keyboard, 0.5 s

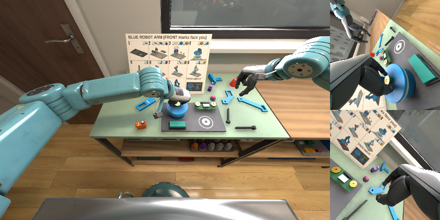R 323 331 353, 0 100 0, 0 0 100, 17, tips 15 24 124, 16 70 125, 6 44 74. L 59 392 325, -4 94 34, -97 4 -22, 17, tips 16 -24 124, 15 -69 125, 6 -43 74. Base. Camera 1274, 0 80 59, 100 0 0

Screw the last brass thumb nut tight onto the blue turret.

R> x1 L> x17 thumb 1 -22 -6 index 3 23 -7 middle 0 0 -2
